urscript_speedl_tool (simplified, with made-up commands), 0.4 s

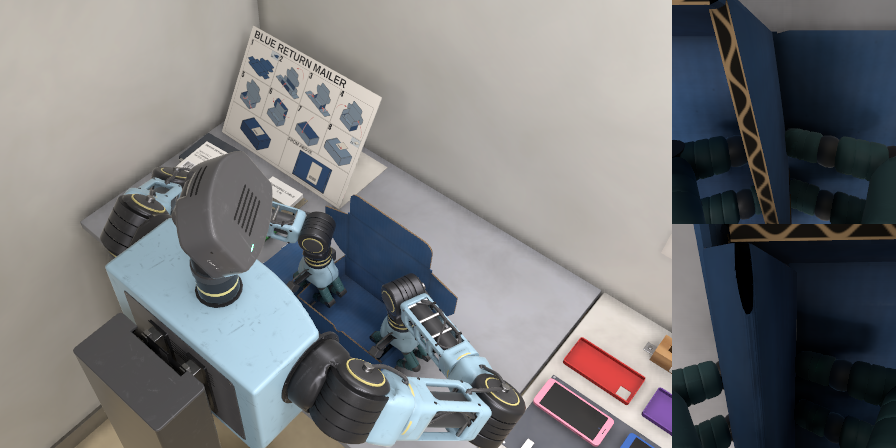R 135 1410 809, 4 100 -5, -73 6 69, 11, tips 19 -14 109, 19 13 107, -19 14 107, -19 -14 109. L -40 1415 974, 1 100 0, -72 0 69, 0, tips 18 5 106, 19 -7 105, -19 -5 104, -19 7 104. Base. Camera 1410, 0 77 64, 100 0 0

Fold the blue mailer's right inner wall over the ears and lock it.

right: speedl(in_tool([-0.005, -0.004, 0.001, 0.02, -0.03, 0.00]), a=5)
right: rq_move(255)
right: set_thumb([0.000, 0.007, -0.001])
right: set_index([0.000, -0.012, -0.009])
right: set_middle([0.000, -0.013, -0.009])
right: set_ring([0.000, 0.011, -0.003])
left: speedl(in_tool([0.000, 0.000, 0.000, 0.00, 0.00, 0.00]), a=5)
left: rq_move(255)
left: set_thumb([0.000, 0.000, 0.000])
left: set_index([0.000, 0.000, 0.000])
left: set_middle([0.000, 0.000, 0.000])
left: set_ring([0.000, 0.000, 0.000])
set_base([0.000, 0.000, 0.000])
